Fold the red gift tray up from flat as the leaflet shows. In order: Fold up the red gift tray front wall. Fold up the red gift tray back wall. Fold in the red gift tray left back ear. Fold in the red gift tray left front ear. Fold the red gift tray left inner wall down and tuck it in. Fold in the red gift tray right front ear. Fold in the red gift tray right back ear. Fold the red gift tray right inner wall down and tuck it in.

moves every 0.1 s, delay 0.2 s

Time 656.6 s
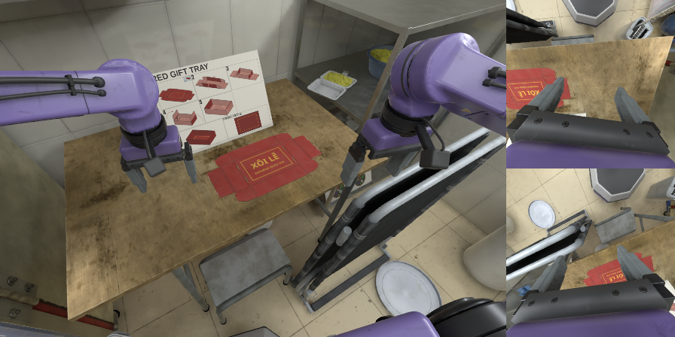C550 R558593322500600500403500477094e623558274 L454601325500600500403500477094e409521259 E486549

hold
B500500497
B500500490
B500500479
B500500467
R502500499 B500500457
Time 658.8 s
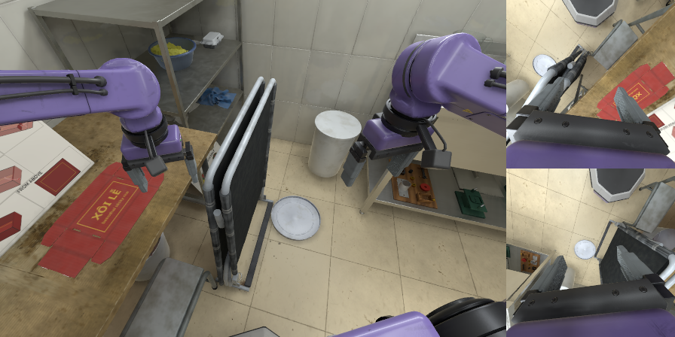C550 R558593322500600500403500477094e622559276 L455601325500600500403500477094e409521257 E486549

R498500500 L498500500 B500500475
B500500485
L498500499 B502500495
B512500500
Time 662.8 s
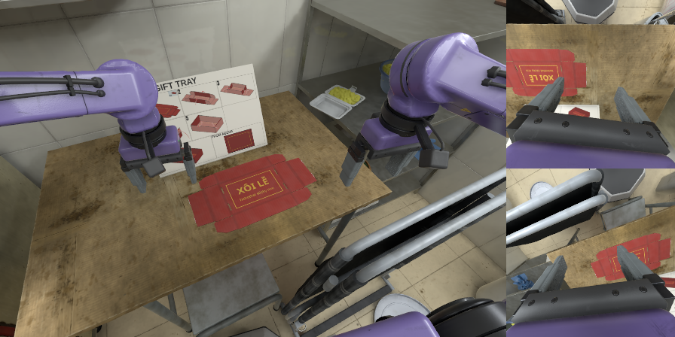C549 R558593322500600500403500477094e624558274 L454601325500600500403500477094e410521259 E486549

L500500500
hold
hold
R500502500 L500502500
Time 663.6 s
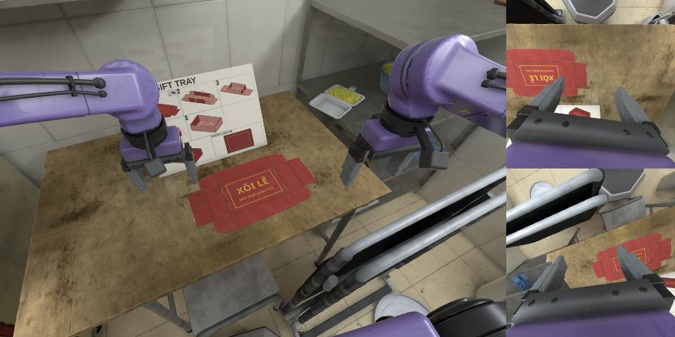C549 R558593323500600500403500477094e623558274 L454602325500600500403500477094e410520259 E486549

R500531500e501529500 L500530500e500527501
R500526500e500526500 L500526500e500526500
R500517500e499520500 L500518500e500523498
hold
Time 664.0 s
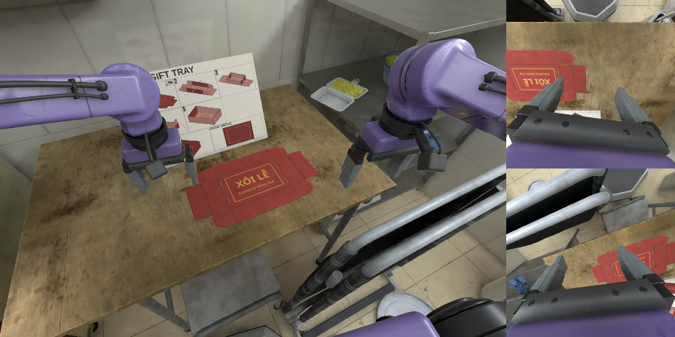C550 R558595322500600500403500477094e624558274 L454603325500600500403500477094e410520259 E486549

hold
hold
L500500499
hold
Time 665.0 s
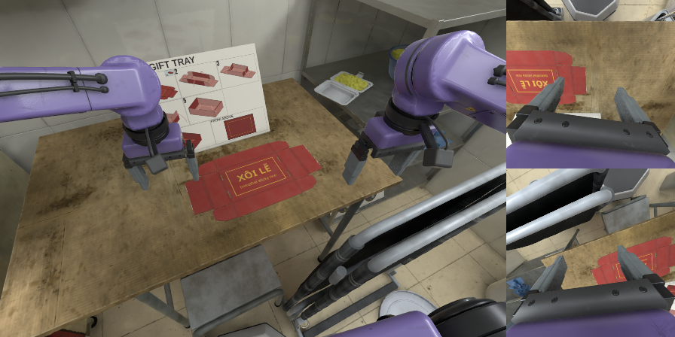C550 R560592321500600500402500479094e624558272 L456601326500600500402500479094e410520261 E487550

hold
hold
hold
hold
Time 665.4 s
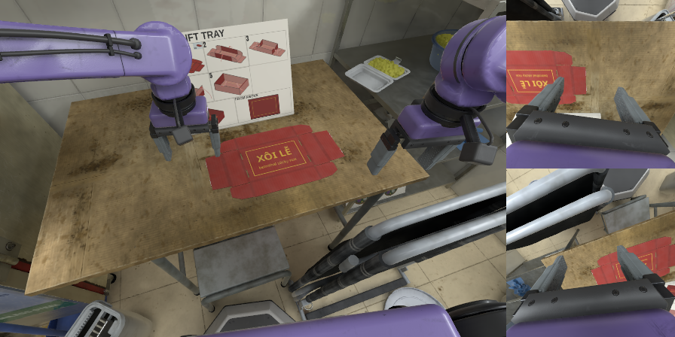C554 R569591315500600500401500489094e628557259 L467599331500600500401500489094e414519271 E494554

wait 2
R493504503500492500492 L504506504502506499493
R486508506500484500485e496496512 L508511508504511497486
R480511508499479500500e494495518 L511515512505515496500
R479512509499477500492e493496520 L512516513506516496493
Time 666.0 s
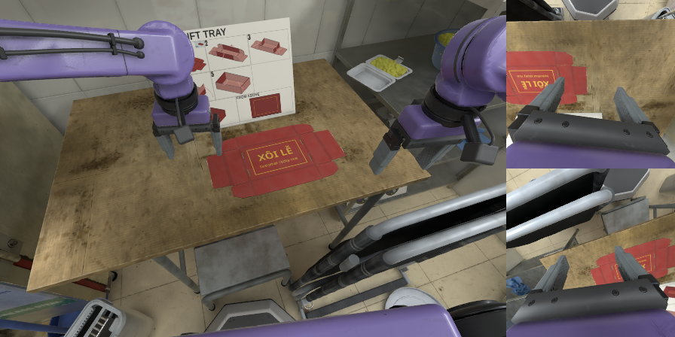C554 R568592316500600500401500485079e628556259 L468600332501600501400501493080e414519272 E494554

R479512509499477501500e492493518 L512516513506516496500
R479512508500477501493 L512516512506517496493
R479512508500477501500 L513516511506517496500
R479512508500477501492 L512516512506516496493
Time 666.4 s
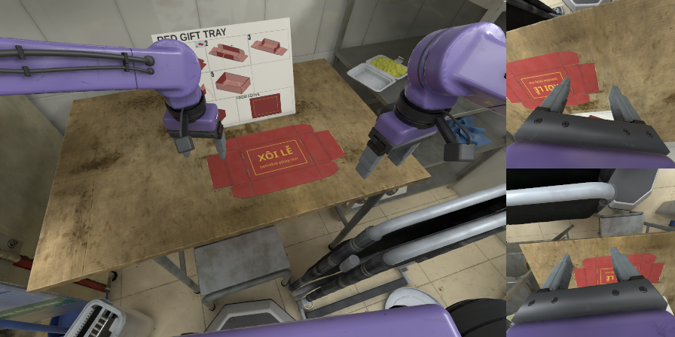C554 R561596318500600498409499459064e626554265 L472606336506600507401505513066e413523275 E494554

R479512508500476501500 L512516512506516496500
R479512509500477501493 L512515512506516496493
R479512508500477501500 L513516511506516496500
R479512508500477501492 L513516511506516496493e494519512
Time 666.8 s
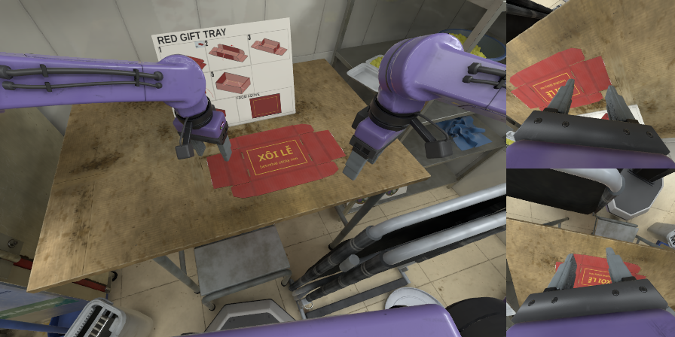C554 R554600321500600498424499435049e622550271 L477612340513598512406508533052e412528280 E494554

R479512508500477501500 L513516511506516496500
R479512509500477501493 L512515512506516496493
R480512509500477501500 L512515511506516496500
R480512508500477501492 L513515511506517496493
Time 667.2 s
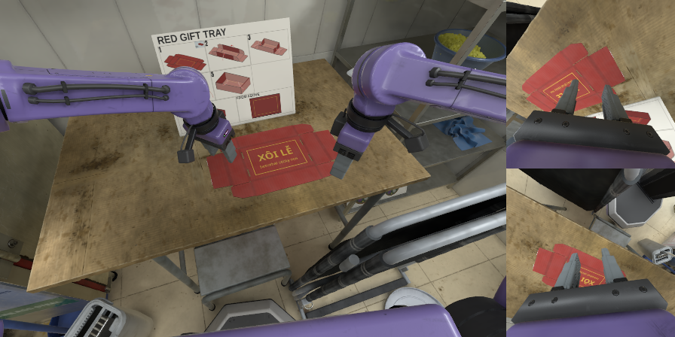C554 R547605324500600497445498416034e617548278 L481617344520597515415509551038e410534284 E494554

R480513508499477501500e486504520 L513515511506517496500
R479513508500477500492e485505521 L513515511507516496493
R479514509500477500500 L512516511506516495500
R479515508500477501493 L512516511506516495493
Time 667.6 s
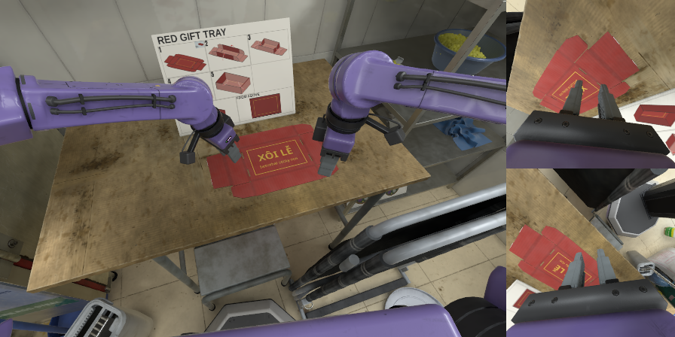C554 R540609328500600496471496404018e612548285 L486623348528595517427509568024e410541288 E494554

R480517508500477501500 L512515511506516496500
R480519507499477501496 L513515510506516496493
R480522508500477501500 L513515510506516496500e500528509
R481527507500478501495 L513516510506516496497
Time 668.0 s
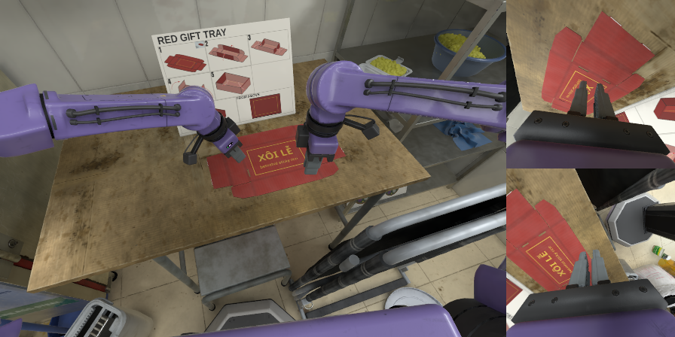C554 R533615330501600496499496400004e606550292 L490628352536592518442507582010e409549292 E494554

R484539504500481501500 L512516511506516496500
R488548501500486500500e491525515 L512515510506516496495
R494547499500492500500 L511512508505513496500
R498538498 L508509506504510497500
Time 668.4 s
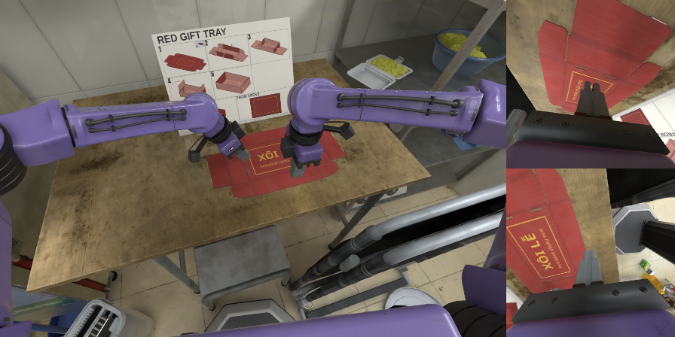C554 R526625333501600495524495403000e600554299 L495634356543589516460503592000e410558295 E494554

R500523498 L505505504
R501511498
L500500500501501500500
hold
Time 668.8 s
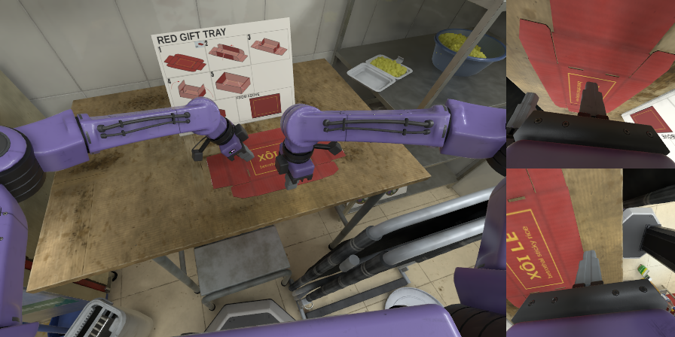C554 R525638332502600495529495404000e598561302 L497637358548587514471500596000e411565296 E494554

R500500500
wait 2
R501504499 L502504499
R502509498501501500500 L503508497
R502512498 L503512497
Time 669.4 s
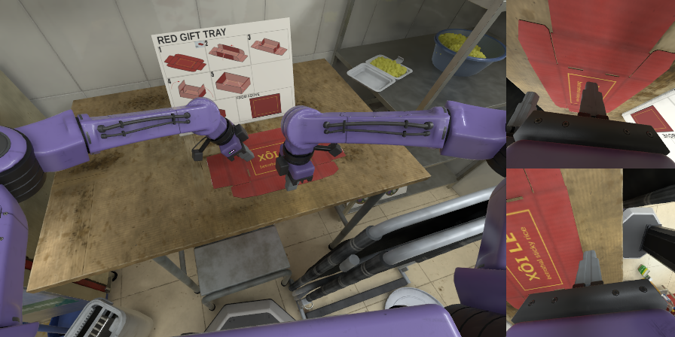C554 R525638332501600496529495404000e599561302 L497637358548587514472500596000e411565296 E494554

R501512499 L502513498
R500511499 L501512500
R499509499 L500510500
R500507500 L500507500
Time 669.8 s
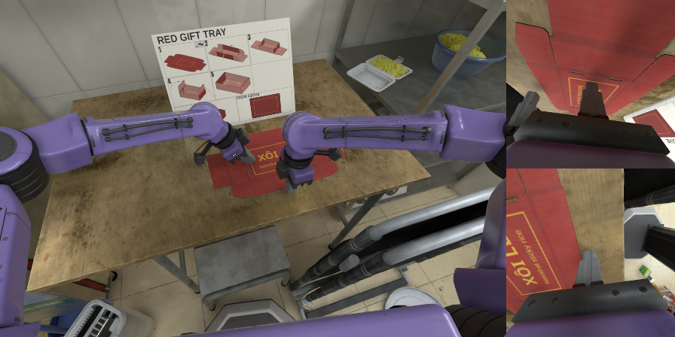C554 R526642332502600496528496404000e599562302 L498640357548587514471500596000e411566297 E494554

R500505500 L500505500
L500505500
L500505500499501500500
hold
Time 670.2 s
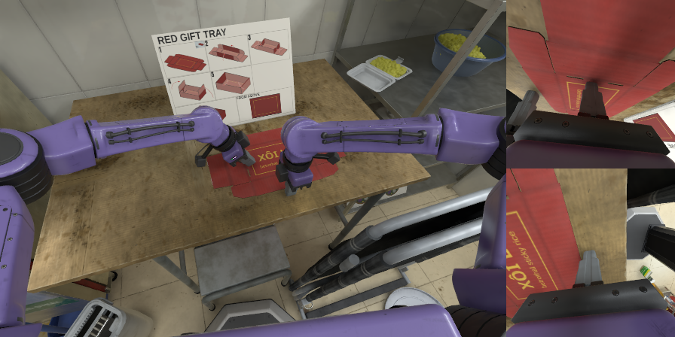C554 R526644332502600496528496404000e599564303 L498642358548586515471499596000e412567298 E494554

hold
hold
R499501503 L500509500
R499502506 L500511500
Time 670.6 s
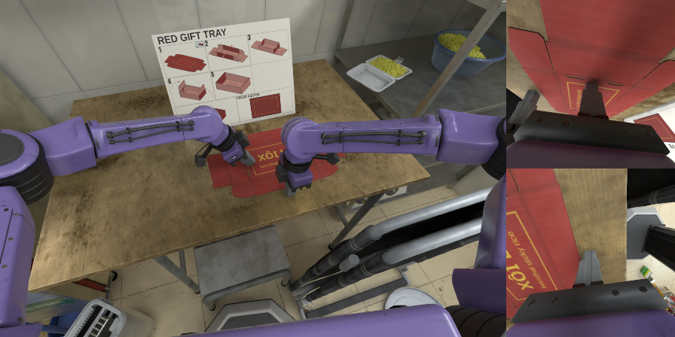C554 R526645332501600497528496404000e598564303 L498642358548586514472500596000e412568298 E494554

R498502508e498505502 L500512500
R498502509
R498502509
R498501509
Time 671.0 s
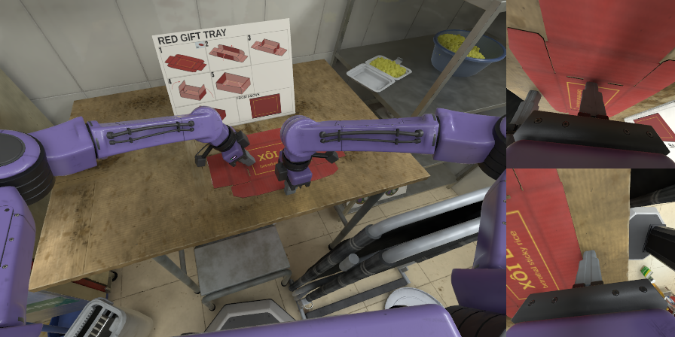C554 R525645333501600496528496404000e598564304 L498643358549586515472499596000e412568298 E494554

R498499507
R499496505
R499492505
R498489506
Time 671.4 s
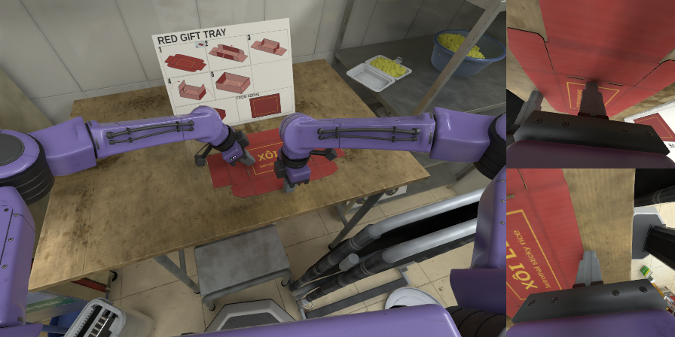C554 R525644335502600496528495404000e597565305 L498642358549586515472499596000e412568298 E494554

R498487507500500501500
R497485509
R496483513
R495482517
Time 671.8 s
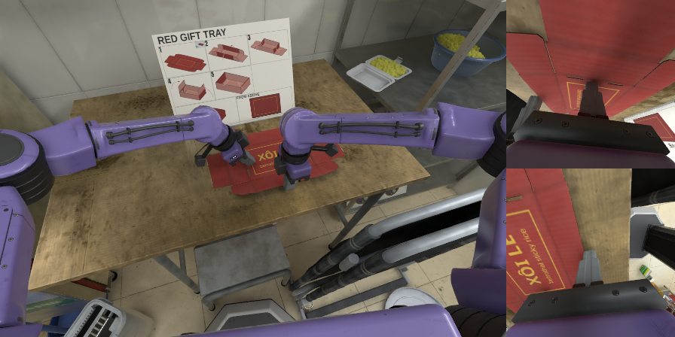C554 R525641335502600495528495404000e597563304 L498642358549586515472499596000e412568298 E494554

R494484522
R492486526
R491492529e488502507
R491498531
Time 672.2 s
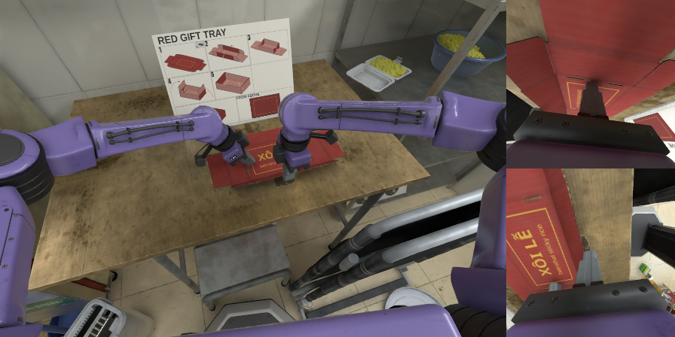C554 R523634340501600495528495404000e595560305 L498642358549586515472499596000e412568299 E494554

R491506529
R492509527
R494510522
R496510517501500500540
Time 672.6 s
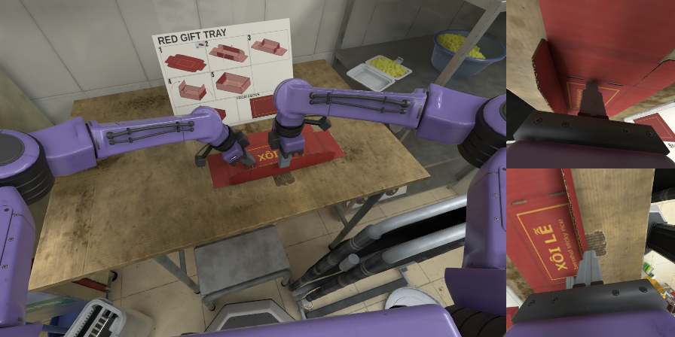C554 R521633349501600495528495404000e590561308 L498643358549586515472499596000e412568298 E494554

R498507511501500500540
R499504506501500500540
R500502504500500500533
R500502502
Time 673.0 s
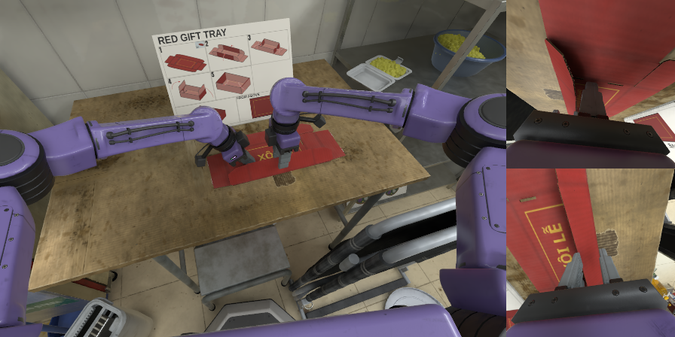C554 R519635354501600496528496404042e586563310 L498643358549586515472500596000e412568298 E494554

hold
R501501501500500501500
R504502496498500507500
R509502491497501514500
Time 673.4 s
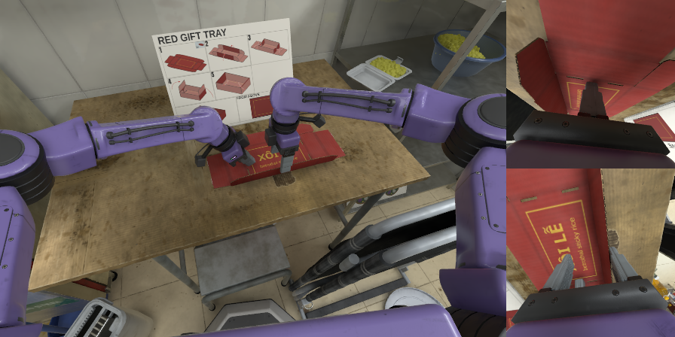C554 R519636354501600496528496404067e586563310 L498643358549586515472500596000e412568298 E494554

R513504489495501519500 L500512499499500501500
R513506490495501521500e541520479
R511509495495500522500e534525481
R510512500495500522500
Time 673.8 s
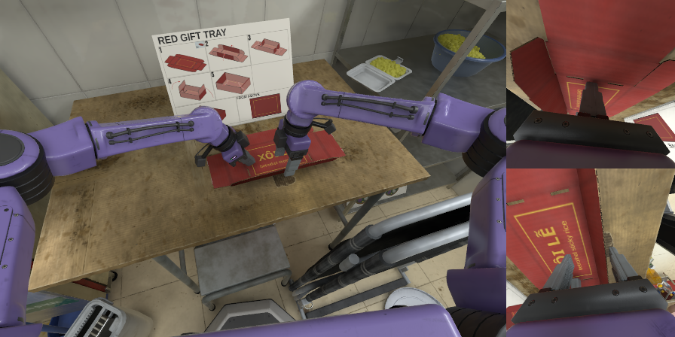C554 R522636350485599493528497404067e594565306 L498643358549586515472499596000e412568298 E494554

R510514504495500521500
R510515505496501520500
R506511504497501514500
R503506503
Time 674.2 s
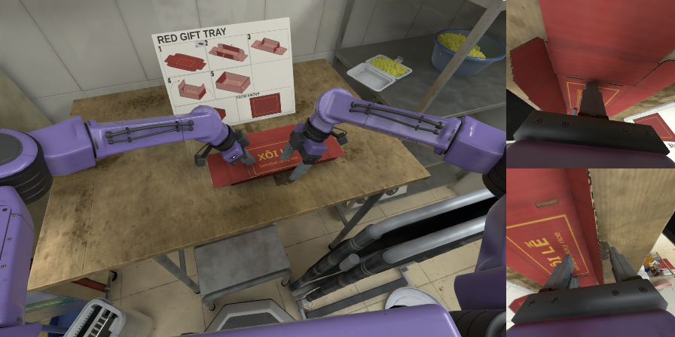C554 R526639350460591488529499404067e605573299 L498642358549586515472499596000e412568298 E494554

hold
R500501502500500500460
R500501501500500500460
R500501501500500500460
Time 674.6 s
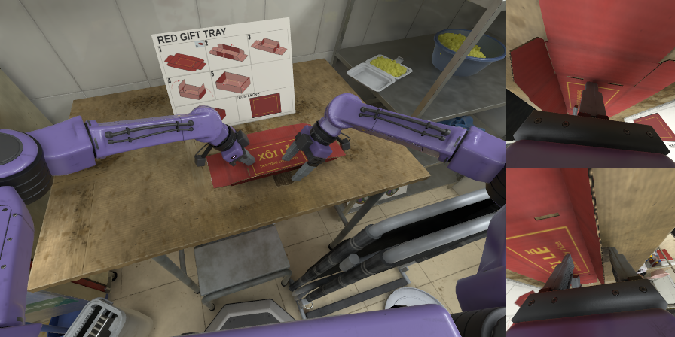C554 R527641350452587486528500404067e608576297 L498642358549586515472499596000e412568298 E494554

R500502502500500500473
hold
hold
hold
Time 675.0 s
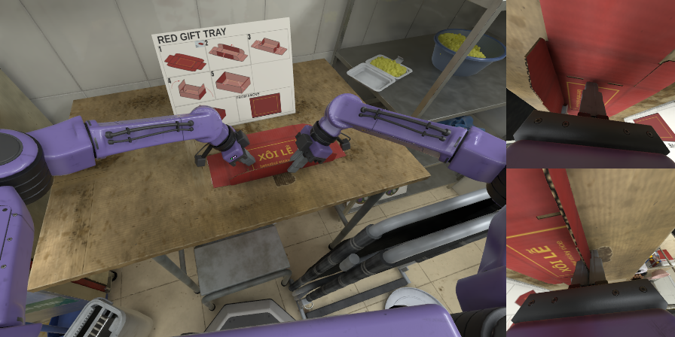C554 R527641350452587487528501404006e608576297 L498642358549586515472499596000e412568298 E494554

hold
L500503500
L499493500
R500501500 L499483499e495492497
R499501498 L498476501499500501500
R494501493500500500500 L496482509499500506500
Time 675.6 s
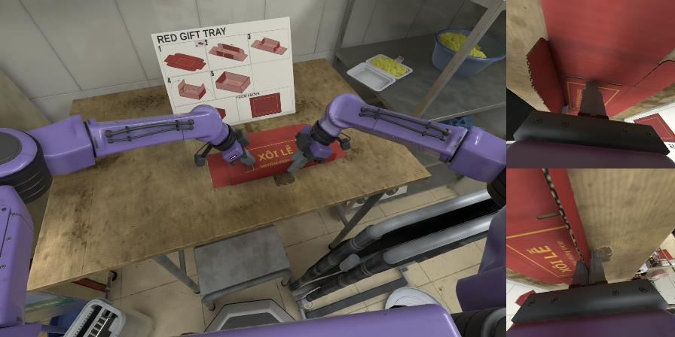C554 R527641350452587487528501404006e608576296 L498641357548587514472500596000e412567297 E494554

R487501485499501500500 L493492518498501511500
R478501475499502500500e502502498 L487500519497502515500
R470501467500503500500 L480502516497503517500
R465501461500503500500 L476502511497503517500
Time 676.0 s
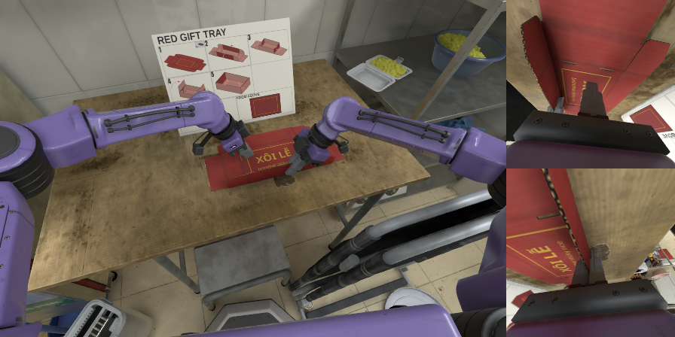C554 R524642347452587487527500404006e608576296 L496636361541590512473499596000e414564298 E494554

R462501458500503500500 L475502509497503517500
R462501457499503500500 L476502508497503517500
R464501459499503500500 L478503510498503518500
R471501467e491501507 L484502517498502518500
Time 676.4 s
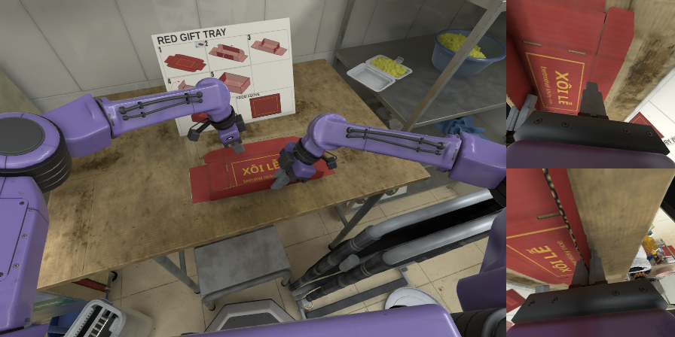C554 R512642334451587489523501403006e609576296 L488637365523597507477498597000e422562300 E494554

R479501475500502500500e492502506 L491502522498502517500
R488502486e497501503 L497505518499501512500
R495502494500500500540 L500509509
R498501498498500500540 L500511503
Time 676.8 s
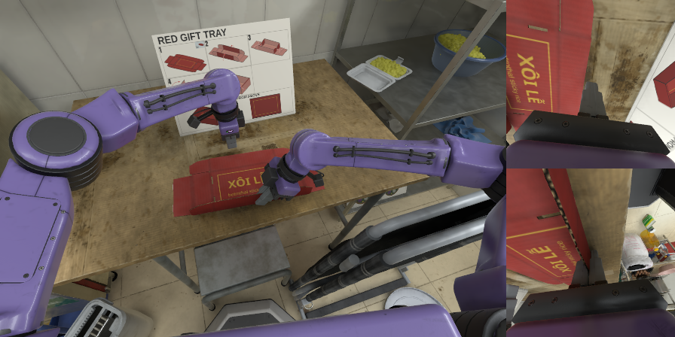C554 R503642323451587491519500402006e606575298 L483638371502600504480496598000e433563301 E494554

R498500499496499500540 L499511500500500500500
R499497500494500499529 L500511500
R500497500494500499500 L501510500
R500500500 L501509500
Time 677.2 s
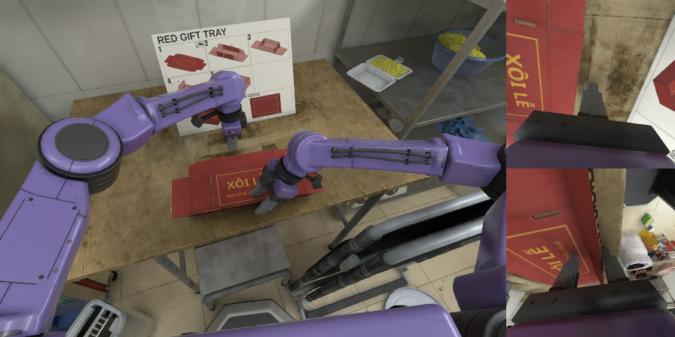C554 R502642322451587488520498402046e605575299 L483641372499600504480496598000e439566302 E494554

R500504500 L500508500
R500507500 L499506500
R500508500 L500505500
R500508500 L500503500
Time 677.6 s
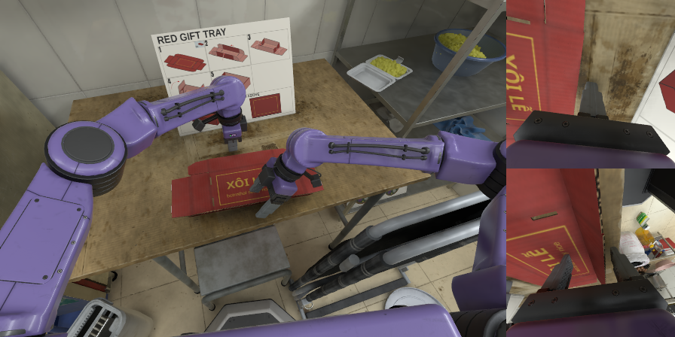C554 R502642322452586485519494402070e604575300 L483644372499600504480496598000e439568302 E494554

hold
hold
R500510500 L503501496
R500511500 L505501492
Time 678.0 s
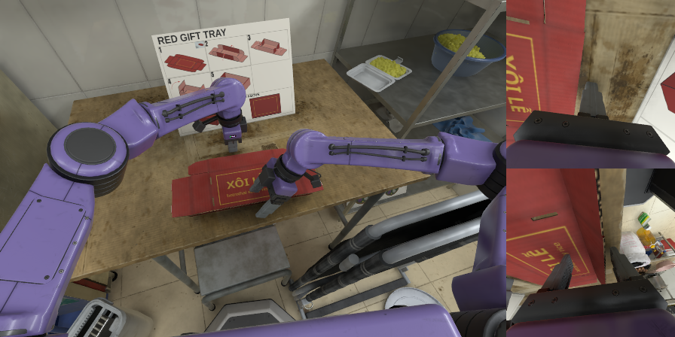C554 R502642323451586486519495402070e604575300 L483645372499600504480496598000e439569302 E494554

R500512500 L505502491
L502503494
L501503496
L501503495e493500500
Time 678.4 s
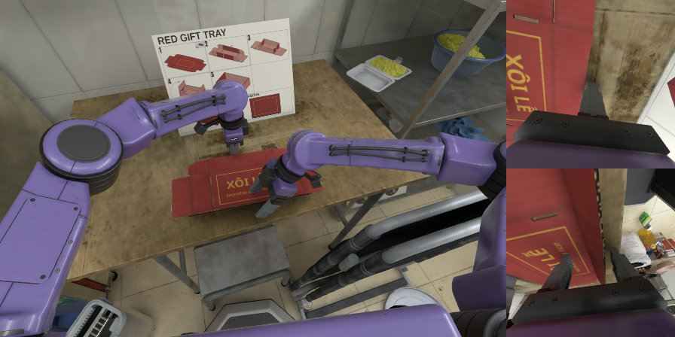C554 R502642323451586487520496402070e604575300 L484645370499600504480495598000e438567303 E494554

L502503494
L502502493
L502500493
L502497494
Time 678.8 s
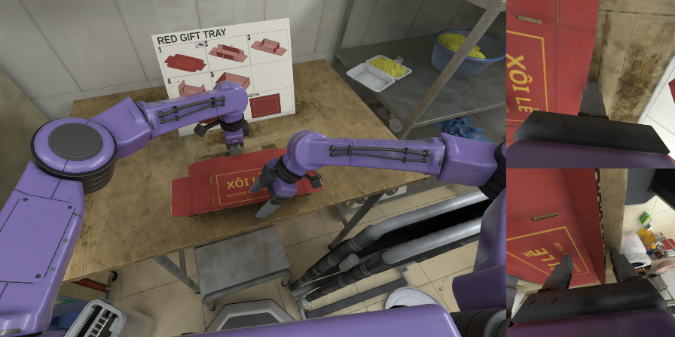C554 R502642323451586487520497402069e604575300 L484645369499600506480494598000e436566302 E494554

L503494494
L503492494
L503489492
L503487491
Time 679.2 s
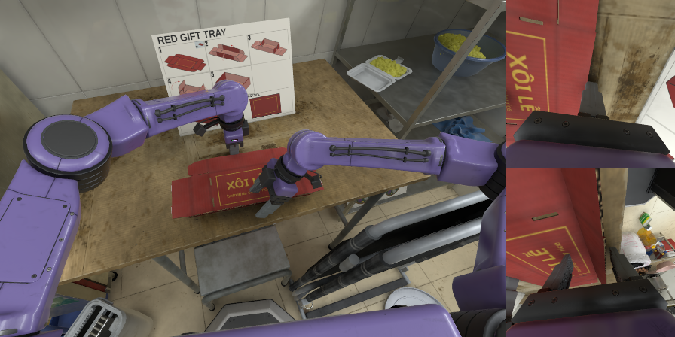C554 R502642323451586487520496402069e604575300 L484643368499600506480494598000e435565302 E494554

L504485487
L505485483
L506486478
L507489475
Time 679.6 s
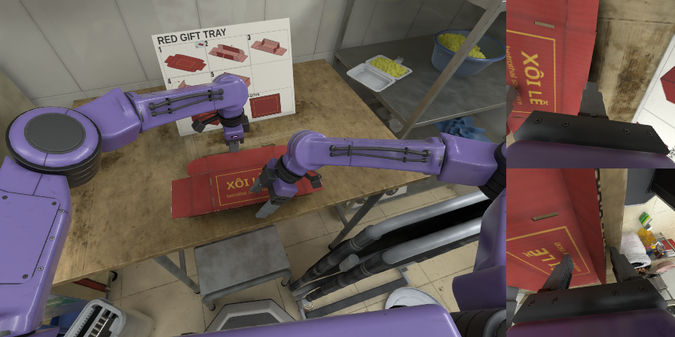C554 R502642323451586487520496402069e604575300 L485637366499600506480494598000e434561301 E494554

L507495472
L507501472e488490496
L507508473
L506513475
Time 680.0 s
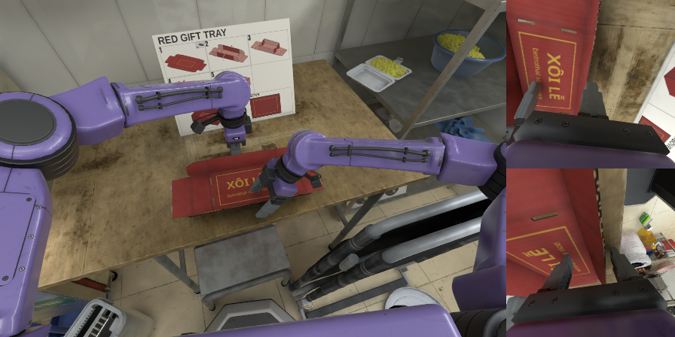C554 R502642323451586487520497402070e604575300 L487632358499600506480494598000e430554300 E494554

L505517479
L504518484
L503516490
R500510500 L502515494
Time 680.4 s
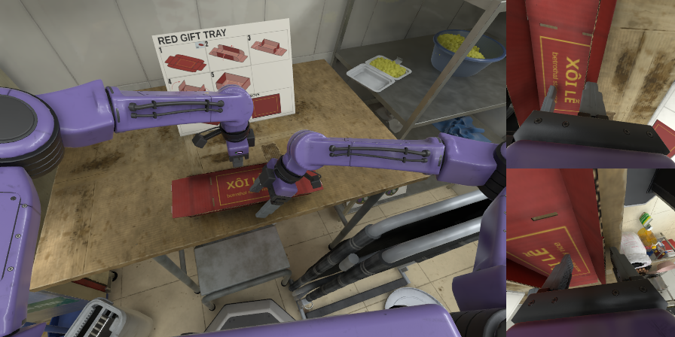C554 R502642323451586487520497402069e604575300 L489635349499600505480495598000e427552299 E494554

R502504501 L501515497
R503499502 L501516497
R503499503500500499500 L501516498
R503500502504500500500 L500516499
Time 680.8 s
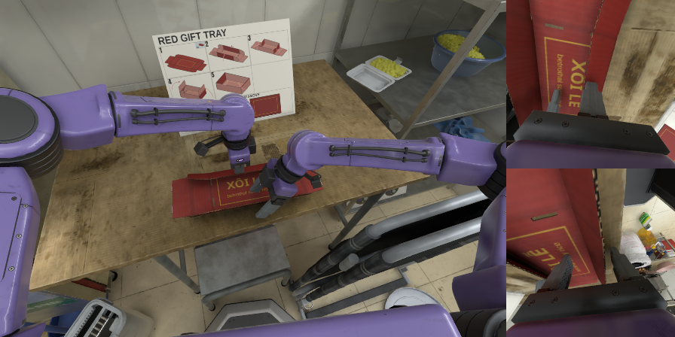C554 R502642323451586487520496402071e604575300 L489638347500600505480495598000e427552299 E494554

R501500502505500501500
R500501501
L500512502
R500502502500500500480
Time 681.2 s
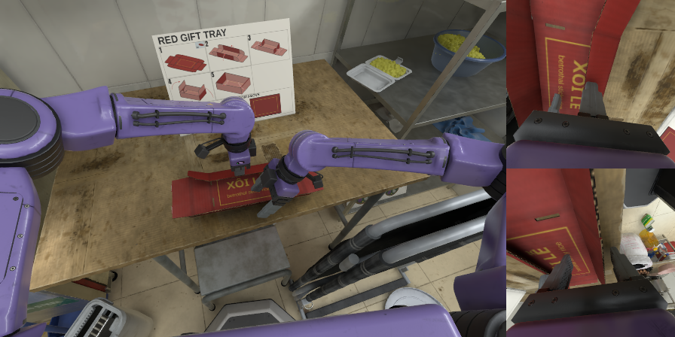C554 R503642323451587490520500402070e605574300 L489639346499600504480496598000e427552299 E494554

hold
hold
R500501502 L500511502
R500501502500500500460
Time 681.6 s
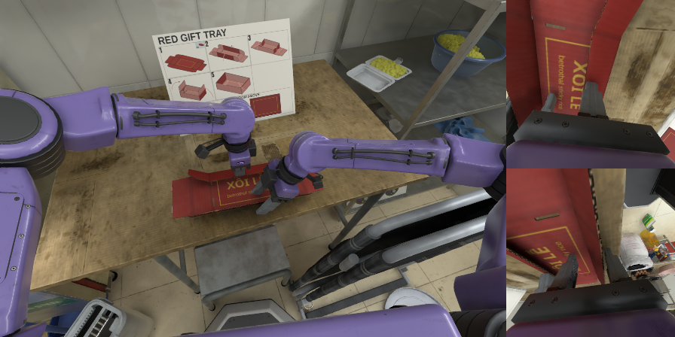C554 R503642323451587491520501402050e606574299 L490640346499600504480496598000e427553299 E494554

R500501502500500500460
R500502502500500500479
R500501502e501503499
R500501501499500500500e502503499
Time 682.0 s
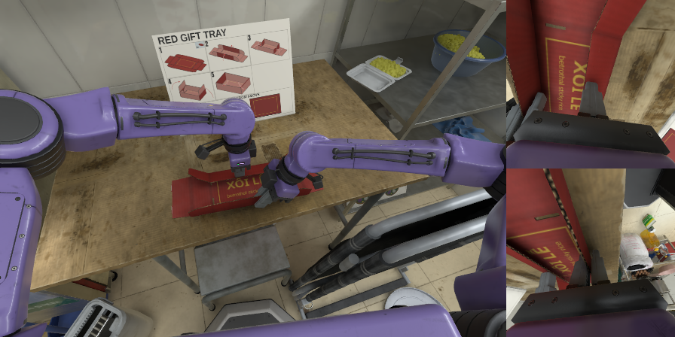C554 R503642323451587491520501402006e606574299 L490640345499600503480496598000e427553299 E494554

Re500503500
hold
hold
hold
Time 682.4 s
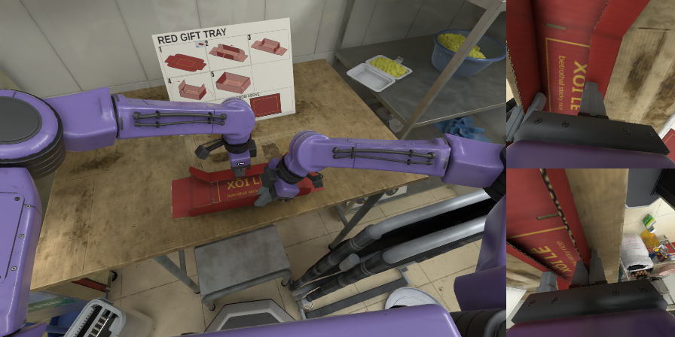C554 R503641323451587491520501402006e606574299 L490640345499600503480497598000e427553299 E494554

hold
hold
hold
hold
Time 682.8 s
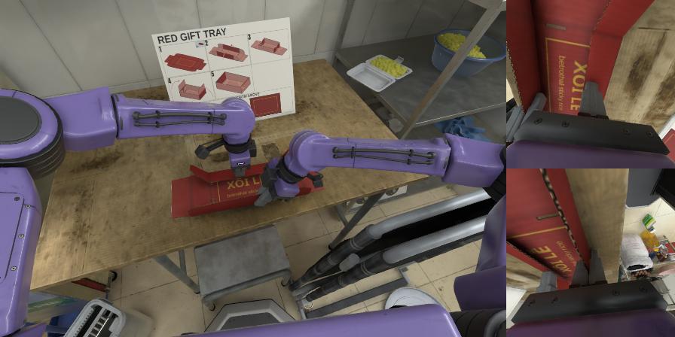C554 R503641323451587491520501402006e606574299 L490640345499600503480497598000e427553299 E494554

hold
hold
hold
hold
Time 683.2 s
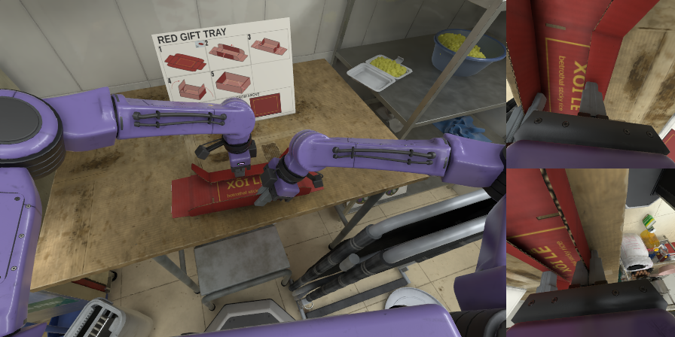C554 R503641323451587491520501402006e606574299 L490640345499600503481497598000e427553299 E494554

hold
hold
hold
hold
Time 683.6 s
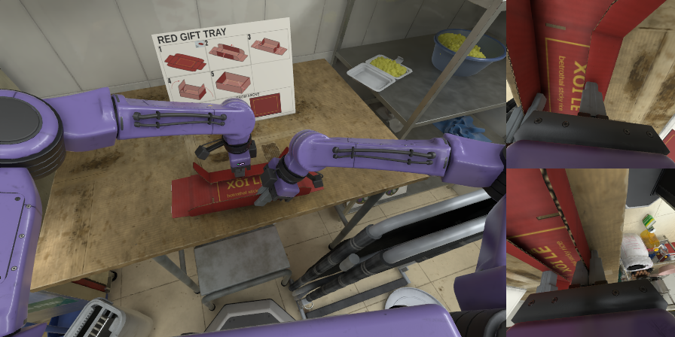C554 R503641323451587491520501402006e606574299 L490640345499600503481497598000e427553299 E494554

hold
hold
hold
hold
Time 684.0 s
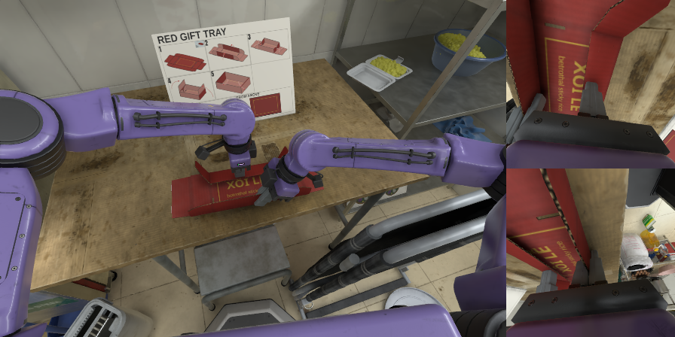C554 R503641323451587491520501402006e606574299 L490640345499600503481497598000e427553299 E494554

hold
hold
L499506503
L499504504501499500500
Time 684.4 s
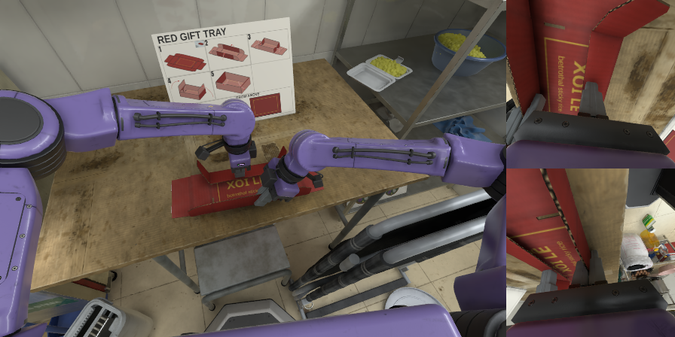C554 R503641323451587491520501402006e606574299 L490641345499600503481497598000e427553299 E494554

L498491509501492500500
L496477515501485500500e501491498
L492469521500480500500
L487468524500479500500
